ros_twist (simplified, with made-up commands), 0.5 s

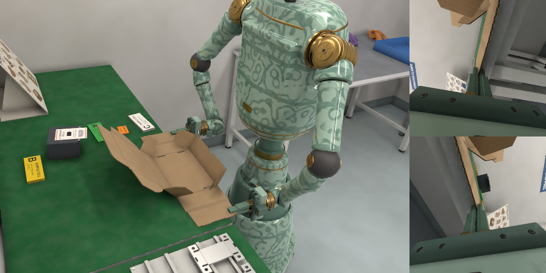R 320 -259 3, 100 -2 0, 0 -1 100, 2. L 332 247 3, 100 -3 -1, -1 1 -100, 2. Base. Camera 895 988 880, -43 -73 -54, -88 46 7

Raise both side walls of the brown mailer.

right_twist: {linear: {x: 0.001, y: 0.009, z: 0.060}, angular: {x: -0.46, y: 0.02, z: 0.00}}
right_gripper: {position: 0.000}
left_twist: {linear: {x: -0.002, y: -0.008, z: 0.061}, angular: {x: 0.45, y: -0.02, z: 0.00}}
left_gripper: {position: 0.000}
cmd_vel: {linear: {x: 0.000, y: 0.000}, angular: {z: 0.000}}
